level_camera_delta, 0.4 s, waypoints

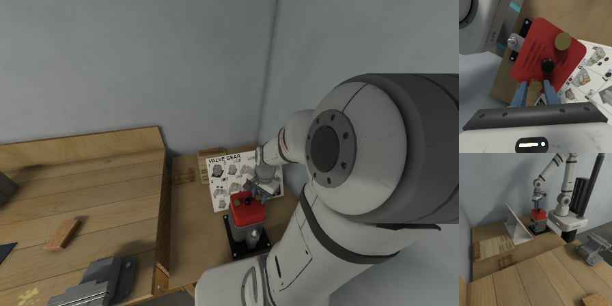R 121 541 365, 0 100 0, -74 0 67, 33. Base. Camera 785, 0 64 77, 100 0 0

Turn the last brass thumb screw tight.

R500501500500500500467 B500500500
